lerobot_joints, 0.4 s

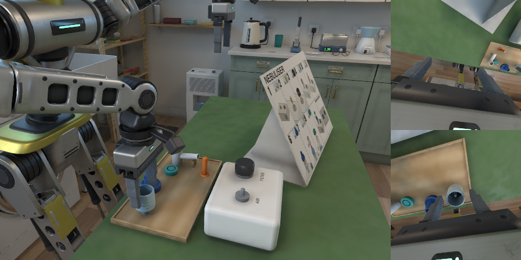R joints 90 48 -108 113 -97 73 -114, 393 -189 887, 0 0 -100, 0 -100 0, 62. L joints 130 51 -117 97 -66 92 -139, 441 268 1119, 0 0 -100, 0 -100 0, 110. Torso joints 433. Camera 638 -601 1251, -28 86 -43, 95 31 1
{"right_j1.pos": 90.0, "right_j2.pos": 48.4, "right_j3.pos": -108.0, "right_j4.pos": 113.3, "right_j5.pos": -97.4, "right_j6.pos": 73.5, "right_j7.pos": -114.0, "right_grip.pos": 57, "left_j1.pos": 129.5, "left_j2.pos": 50.9, "left_j3.pos": -117.0, "left_j4.pos": 96.9, "left_j5.pos": -65.8, "left_j6.pos": 92.4, "left_j7.pos": -139.3, "left_grip.pos": 100, "t1.pos": 432.5}

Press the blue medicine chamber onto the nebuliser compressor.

{"right_j1.pos": 88.5, "right_j2.pos": 47.8, "right_j3.pos": -108.6, "right_j4.pos": 112.5, "right_j5.pos": -98.9, "right_j6.pos": 72.2, "right_j7.pos": -113.8, "right_grip.pos": 57, "left_j1.pos": 129.4, "left_j2.pos": 50.9, "left_j3.pos": -117.0, "left_j4.pos": 97.0, "left_j5.pos": -65.9, "left_j6.pos": 92.2, "left_j7.pos": -139.2, "left_grip.pos": 100, "t1.pos": 433.0}
